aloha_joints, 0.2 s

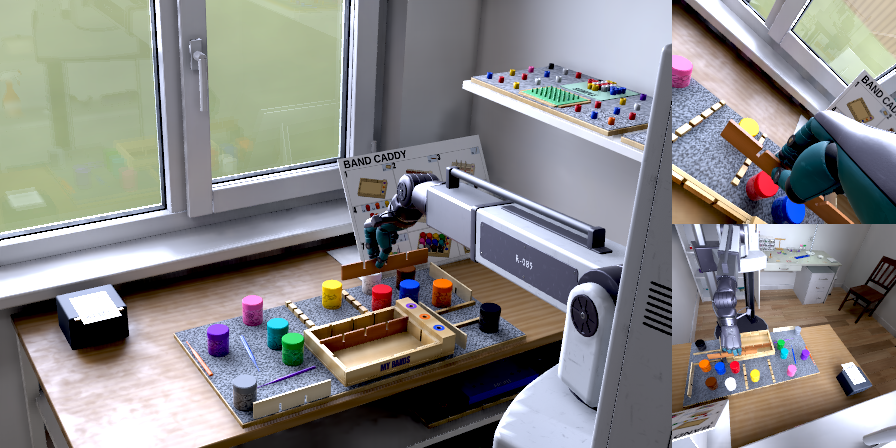R joints 22 82 155 6 -45 -11, 743 -254 145, 0 0 -100, 97 -25 0, 0, tips 15 41 121, 23 54 121, 6 53 123, -8 28 65, -17 31 57. Torso joints 691. Base. Camera -386 1012 1000, 64 -65 -41, -70 -71 3
[0.392, 1.434, 0.155, 0.113, -0.792, -0.190, 0.00, 0.015, 0.041, 0.121, 0.023, 0.054, 0.121, 0.006, 0.053, 0.123, -0.008, 0.028, 0.065, -0.017, 0.031, 0.057, 0.691, 0.000, 0.000, 0.000]

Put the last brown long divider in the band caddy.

[0.344, 1.421, 0.103, 0.077, -0.781, -0.127, 0.00, 0.022, 0.081, 0.093, 0.018, 0.031, 0.110, 0.003, 0.030, 0.109, -0.008, 0.028, 0.064, -0.016, 0.030, 0.058, 0.691, 0.000, 0.000, 0.000]
